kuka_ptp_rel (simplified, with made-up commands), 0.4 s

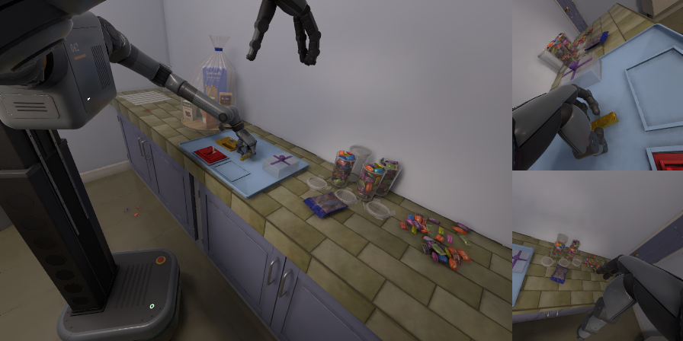R joints 81 78 -44 97 -98 88 -143, 566 -205 1291, 1 0 -100, 100 0 1, 96, tips 17 -11 123, 29 104 124, 6 105 125, -18 105 121. L joints 28 56 -53 83 70 -32 -12, 596 294 772, 0 1 -100, -81 58 1, 12, tips 17 -26 108, 26 -65 109, 6 -44 75, -13 -40 67. Torso joints 716. Base. Camera 423 -712 1345, 19 82 -54, 98 -17 8

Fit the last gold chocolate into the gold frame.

L: PTP_REL {A1 -0.10, A2 -0.20, A3 -0.07, A4 -0.28, A5 0.01, A6 0.19, A7 -0.20}
L: GRIP(8.9)
L: SET_thumb({thumb_x 0.4, thumb_y -3.9, thumb_z 0.1})
L: SET_index({index_x 0.1, index_y 3.1, index_z 0.1})
